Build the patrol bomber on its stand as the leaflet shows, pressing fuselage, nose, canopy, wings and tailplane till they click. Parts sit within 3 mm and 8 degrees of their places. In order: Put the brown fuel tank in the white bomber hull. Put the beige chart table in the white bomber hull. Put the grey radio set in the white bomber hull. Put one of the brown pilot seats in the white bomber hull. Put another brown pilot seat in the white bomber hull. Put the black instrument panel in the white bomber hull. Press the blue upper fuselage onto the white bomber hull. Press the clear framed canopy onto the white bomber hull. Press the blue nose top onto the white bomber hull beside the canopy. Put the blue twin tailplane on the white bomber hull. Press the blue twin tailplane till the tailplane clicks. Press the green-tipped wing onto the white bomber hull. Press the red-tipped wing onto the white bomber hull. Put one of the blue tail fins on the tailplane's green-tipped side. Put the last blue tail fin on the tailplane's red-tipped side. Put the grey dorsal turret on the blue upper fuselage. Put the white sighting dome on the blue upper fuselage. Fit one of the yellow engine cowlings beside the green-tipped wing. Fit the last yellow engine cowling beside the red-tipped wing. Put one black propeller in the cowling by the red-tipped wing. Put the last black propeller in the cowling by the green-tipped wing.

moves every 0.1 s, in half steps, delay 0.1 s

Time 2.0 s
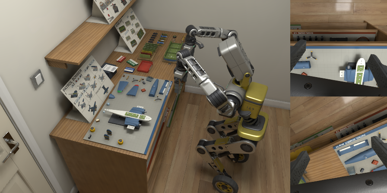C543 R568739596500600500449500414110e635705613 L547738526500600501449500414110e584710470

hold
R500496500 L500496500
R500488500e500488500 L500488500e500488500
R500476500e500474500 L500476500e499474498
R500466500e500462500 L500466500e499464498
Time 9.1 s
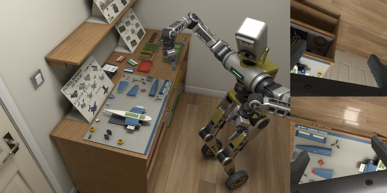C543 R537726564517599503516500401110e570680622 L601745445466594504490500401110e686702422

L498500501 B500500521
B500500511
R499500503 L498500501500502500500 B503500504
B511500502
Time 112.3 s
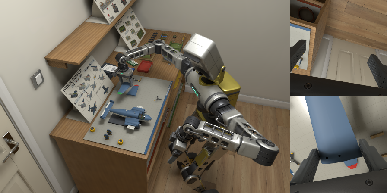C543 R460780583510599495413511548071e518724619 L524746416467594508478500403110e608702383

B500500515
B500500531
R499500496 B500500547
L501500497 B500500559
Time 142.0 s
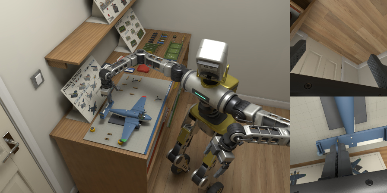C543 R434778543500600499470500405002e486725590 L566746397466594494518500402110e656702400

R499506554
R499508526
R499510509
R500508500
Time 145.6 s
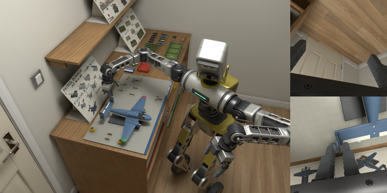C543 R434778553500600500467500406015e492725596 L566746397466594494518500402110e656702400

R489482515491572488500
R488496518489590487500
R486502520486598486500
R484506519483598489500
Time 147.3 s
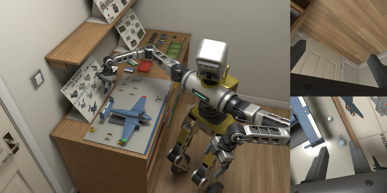C543 R425779563482594470414500551037e502725605 L566746397466594494518500402110e656702400

R498548501
R500548500
R500550500500502500500
R500550500
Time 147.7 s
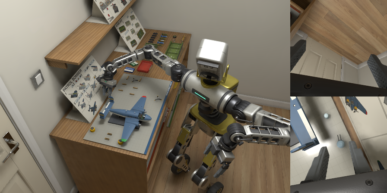C543 R424789563483594470414500551037e501725604 L566746397466594494518500402110e656702400

R500550500
R500550500
R500548500
R500542500
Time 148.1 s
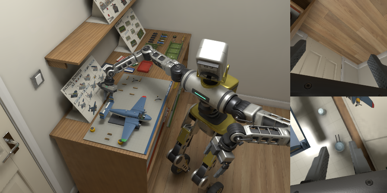C543 R424800563482594470414500552037e499726602 L566746397466594494518500402110e656702400

R500532500
R500518500
hold
hold
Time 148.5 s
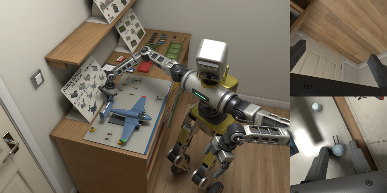C543 R424807563482594470414500552037e497726601 L566746397466594494518500402110e656702400

hold
R500500500500500500463
hold
hold
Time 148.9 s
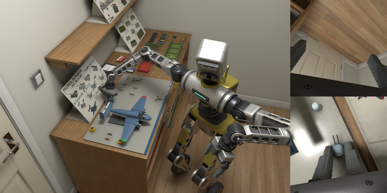C543 R424807563482594470414500552021e497726601 L566746397466594494518500402110e656702400

hold
R502488499
R502470499500502500500
R501444497500504500500
R504418494500504500500
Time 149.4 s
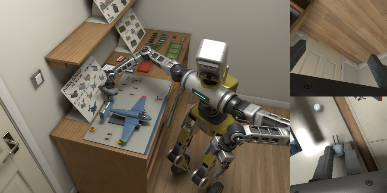C543 R425804564482594471415500552020e498726602 L566746397466594494518500402110e656702400

R507396491500508500500e525496520
R512386487500512500500e522500517
R525400471500526500500e522502517
R546432448499550498500
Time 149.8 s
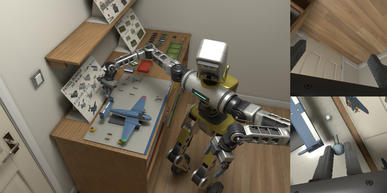C543 R426783561480594472418500557020e503725606 L566746397466594494518500402110e656702400

R561466431499566498500
R566492427500570500500
R566506427499570498500
R567512425499572498500
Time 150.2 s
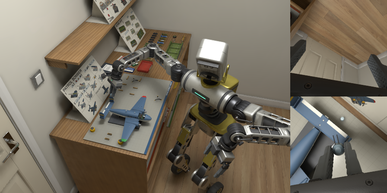C543 R438774549470594483450499587020e507724608 L566746397466594494518500402110e656702400

R569516424499574498500
R570516426499572498500
R568516433500568500500
R553514448500554500500
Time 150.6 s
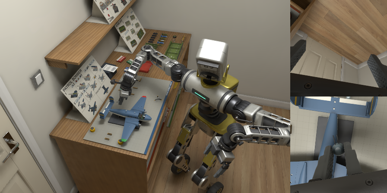C543 R453777532466594501501500600020e496725600 L566746397466594494518500402110e656702400

R534512465498538501500
R517510483497520499500
R506510493
R502508499
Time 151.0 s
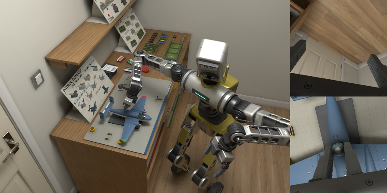C543 R461779524467594510530500595020e486727590 L566746397466594494518500402110e656702400

hold
R500502500
hold
hold
hold
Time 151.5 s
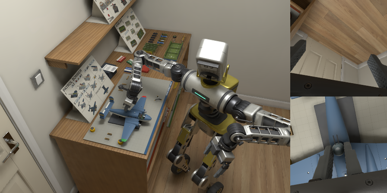C543 R461781524467594510530500595020e486727590 L566746397466594494518500402110e656702400

R498504501
R498510501
R500510500
R500508500
R500508500
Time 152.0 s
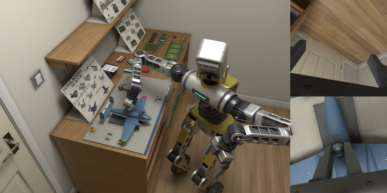C543 R461782524467594510530500595020e486727590 L566746397466594494518500402110e656702400

R500508500
R500508500
R500510500
hold
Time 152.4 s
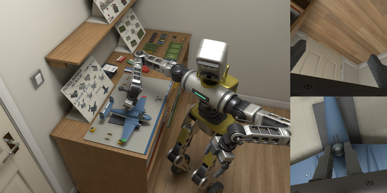C543 R461784524467594510530500595020e486728590 L566746397466594494518500402110e656702400

hold
hold
R500502500500500500510
hold
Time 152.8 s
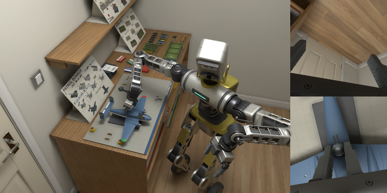C543 R461784524467594510530500595023e486728590 L566746397466594494518500402110e656702400

hold
R500500500
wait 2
R500482500
R496464501500498500500
R476460509500492494500
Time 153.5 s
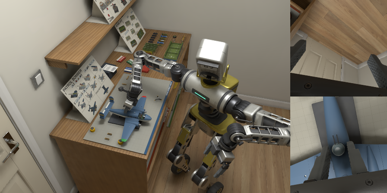C543 R461783524467594510530500595030e486728590 L566746397466594494518500402110e656702400

R450472521498484488497
R423494534495474482500
R403516544496466478500
R392528548498464477500
